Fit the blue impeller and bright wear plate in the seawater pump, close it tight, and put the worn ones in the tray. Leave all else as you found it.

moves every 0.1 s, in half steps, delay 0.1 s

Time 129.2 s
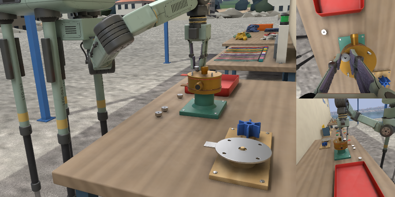C516 R543540512500600500590500456024e472506463

R500500500500378500500e500500500
R500500498500378500500e498496502
R500500500500378500500e504502501
R500500498500380500500e500500500
R500500500500378500500e498498500
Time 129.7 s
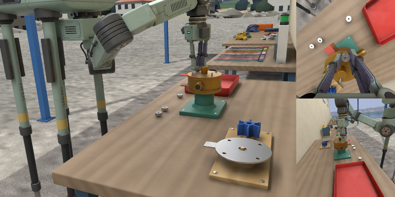C516 R543540512500600500580500561024e472506463

R500500500500378500500e502500500
R500500500500376500500e510516497
R500500500500388500500e504506499
R500500500500428500500
R500500500500472500500
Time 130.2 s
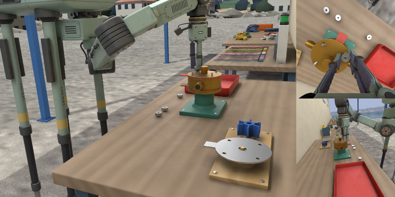C516 R543540512500600500483500599024e473507463

hold
hold
R500500500500510500510
R500500500500528500509
R500500500500566500500e482466510
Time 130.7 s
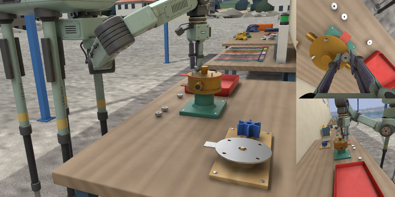C516 R543540512500600500476500597026e472506463

R500500500500600500500
R500498500500620500500
R500500500500620500500e486470510
R500500498500622500500e498498500
R500500500500622500500e498496502
